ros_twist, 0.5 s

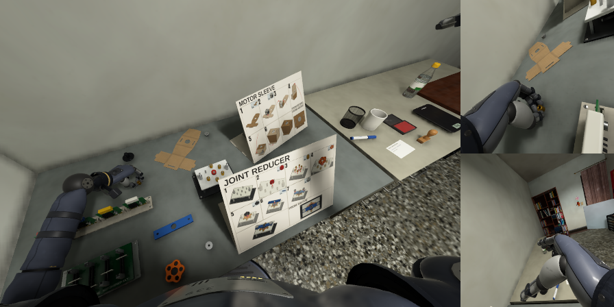R 470 -467 585, 91 -5 -40, 8 -95 31, 96, tips 15 -12 123, 21 106 124, 4 106 125, -13 107 122, -28 104 102. L 493 375 17, 8 -3 -100, -91 39 -9, 5, tips 15 -38 124, 24 -62 125, 6 -54 125, -10 -40 61, -21 -40 55. Base. Camera 125 -5 655, 62 -4 -79, -6 -100 0

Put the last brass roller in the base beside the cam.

right_twist: {linear: {x: 0.000, y: 0.000, z: 0.000}, angular: {x: 0.00, y: 0.00, z: 0.00}}
right_gripper: {position: 0.096}
right_thumb: {thumb_x: 0.000, thumb_y: 0.000, thumb_z: 0.000}
right_index: {index_x: 0.000, index_y: 0.000, index_z: 0.000}
right_middle: {middle_x: 0.000, middle_y: 0.000, middle_z: 0.000}
right_ring: {ring_x: 0.000, ring_y: 0.000, ring_z: 0.000}
right_little: {little_x: 0.000, little_y: 0.000, little_z: 0.000}
left_twist: {linear: {x: 0.000, y: -0.024, z: 0.058}, angular: {x: -0.02, y: -0.05, z: -0.05}}
left_gripper: {position: 0.000}
left_thumb: {thumb_x: 0.000, thumb_y: 0.000, thumb_z: 0.000}
left_index: {index_x: 0.000, index_y: 0.000, index_z: 0.000}
left_middle: {middle_x: 0.000, middle_y: 0.000, middle_z: 0.000}
left_ring: {ring_x: 0.000, ring_y: -0.002, ring_z: -0.008}
left_little: {little_x: -0.001, little_y: -0.003, little_z: -0.005}
cmd_vel: {linear: {x: 0.000, y: 0.000}, angular: {z: 0.000}}
